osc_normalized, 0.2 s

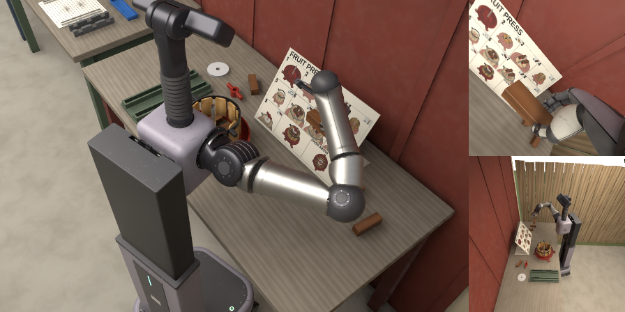R 370 -256 325, -18 6 -98, 93 -32 -19, 25, tips 13 20 104, 20 58 106, 5 58 105, -8 36 47. Base. Camera -487 -600 1245, 50 40 -77, 62 -78 0

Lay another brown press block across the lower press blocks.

[-0.107, 0.275, 0.052, -0.008, 0.004, 0.022, 0.75, 0.000, 0.000, 0.000, 0.000, 0.000, 0.000, 0.000, 0.000, 0.000, 0.000, 0.000, 0.000, 0.000, 0.000, 0.000]
